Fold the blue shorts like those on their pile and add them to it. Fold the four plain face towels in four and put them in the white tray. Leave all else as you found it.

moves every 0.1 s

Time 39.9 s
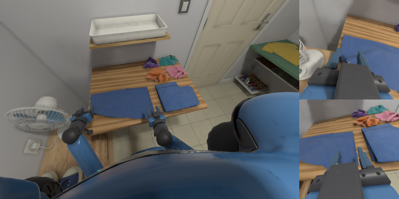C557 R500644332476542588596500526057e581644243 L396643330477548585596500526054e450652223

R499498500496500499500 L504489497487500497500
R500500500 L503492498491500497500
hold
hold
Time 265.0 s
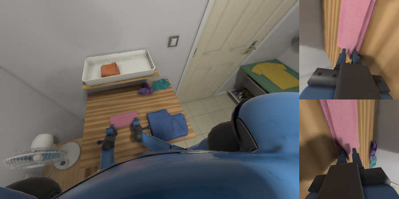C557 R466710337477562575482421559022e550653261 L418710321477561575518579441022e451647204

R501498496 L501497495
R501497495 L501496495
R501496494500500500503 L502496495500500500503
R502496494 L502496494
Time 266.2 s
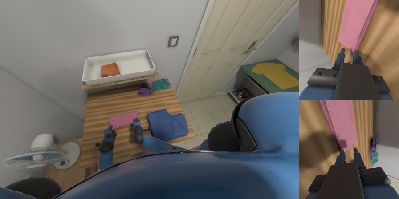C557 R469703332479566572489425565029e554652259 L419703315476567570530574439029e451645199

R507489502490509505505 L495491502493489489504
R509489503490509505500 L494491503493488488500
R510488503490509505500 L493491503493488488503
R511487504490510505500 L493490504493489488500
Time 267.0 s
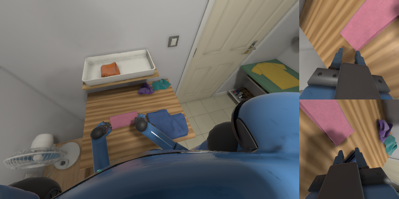C557 R478692335486583554520449584038e552652258 L414696318484587547572543445040e449651215

R514489506491509505503 L498498505494488489500
R516490507493510505500 L499500504494488491500
R517490508495511505500 L498500504495488493500
R519491508496512505500 L499500505495488494500
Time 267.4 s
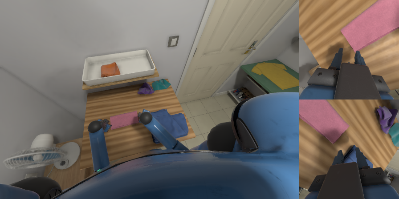C557 R485688338486588546536461585041e551652258 L413696320489592537586527457040e446652224

R521491510496512505500 L499501504495489494503
R523491511496511504500 L499501505496489494500
R525490513496511505503 L499502505496488493500
R527491514496511505500 L500502505495488493500
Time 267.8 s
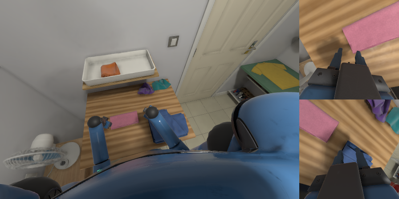C557 R495684343487590543554470579041e550652258 L412696322493595529595516472043e444653231

R528491514496511505500 L500502505495488494500
R530491515496511505500 L501503505496488494500
R532492516496511504500 L501504504496489494500
R534492517496511504500 L501504505495489494500
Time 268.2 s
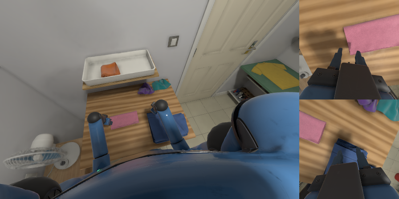C557 R506680349487591539566479572044e548653259 L413698324497597522599506487043e441652238

R535492518496512505500 L501504505495488494503
R535492519496512505500 L501505505496488494500
R535493518496510504500 L502506505496489494500
R534494517496509504500 L502506505496490494500
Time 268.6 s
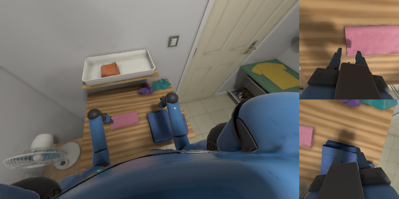C557 R524677358486593535580490559044e546653265 L413700327504599515600495507046e439652244

R531494516497509503500 L502506505496491495500
R528495514497508503500 L502506504497492496500
R525496513497507503503 L502505504498493496500
R521496511498506502500 L502505503498494497500
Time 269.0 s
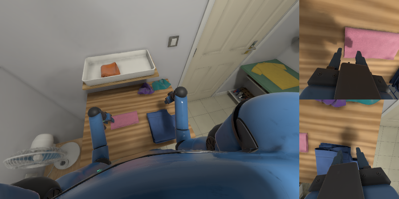C557 R536674365485594532587497549044e546652273 L414703329509599511597489520046e437651248

R518497509498505501500 L502504502498495498500
R514498507499504501500 L502503502499496498500
R511498506499503501500 L501502502499497498500
R506498503
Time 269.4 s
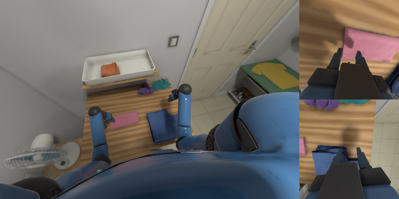C557 R543674368485594531590500544047e548651278 L415705330512599509595486526046e436651250

R502499501 L500500500
hold
hold
L500505500499500499500
L500511500499500498500
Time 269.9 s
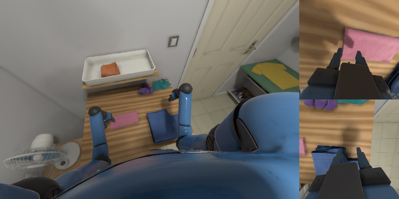C557 R543673369485594531590500543047e548651278 L415706330512599508595486527046e436651251

L500514501498500498500
L500514501498501498500
L500513501499501498500
L500511500499500498500
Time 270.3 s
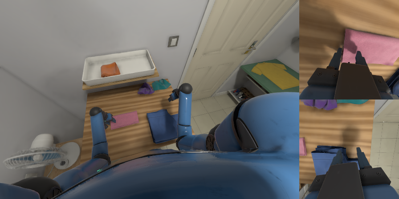C557 R543673369485594531590500543047e548651278 L415712330516599506595483526046e435650253

L500506500499500499500
L500502500
hold
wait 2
L500500500
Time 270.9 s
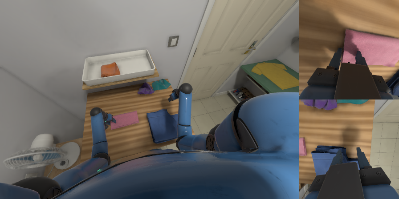C557 R543673369485594531590500543047e548651278 L415714330516599505595483526046e435650254

L500501500
L500501500
L500501500
hold
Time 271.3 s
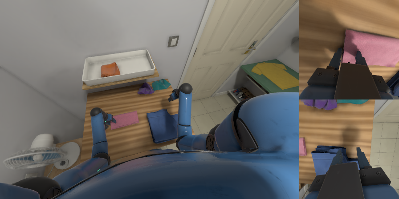C557 R543673369485594531590500543047e548651278 L415715330516599505595483526046e435650254

L500501499
hold
L500501500500500500495
L501501500
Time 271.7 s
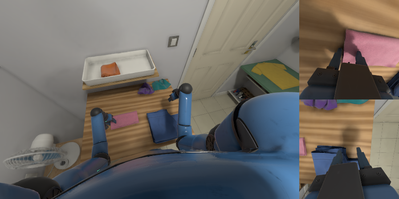C557 R543673369485594531590500543047e548651278 L415715330516599505595483526044e435650254

L502501501500500500492
L503501501500500500495
L503501501500500500492
L503501501
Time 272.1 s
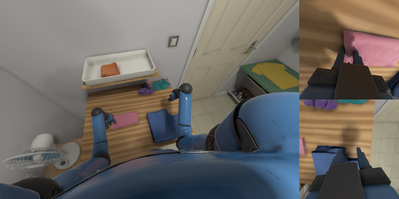C557 R543673369485594531590500543047e548651278 L416715330516599505595483527030e435650254

L503501501500500500495
L503501501
L503502500500500500495
L503502500
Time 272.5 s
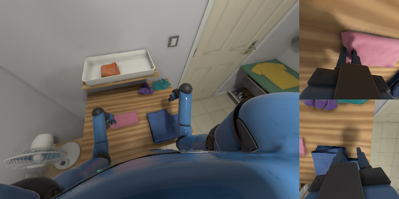C557 R543673369485594531590500543047e548651278 L417715331517599505595483527020e435650254

L502502500500500500495
L503502500
L503502500500500500494
hold
